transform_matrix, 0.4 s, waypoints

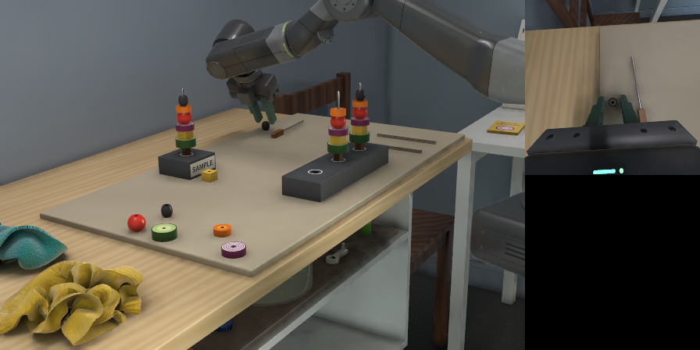R 840 21 43, 17 -47 -87, -94 -34 0, 28. Base. Camera -524 1080 461, 75 -58 -31, -62 -79 -3
matrix: 0.296 -0.940 0.170 0.840 -0.814 -0.342 -0.470 0.021 0.500 0.001 -0.866 0.043; gripper: 0.028
base: 0.000 0.000 0.000

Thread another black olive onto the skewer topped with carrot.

matrix: 0.297 -0.940 0.169 0.840 -0.814 -0.342 -0.470 0.021 0.500 0.002 -0.866 0.030
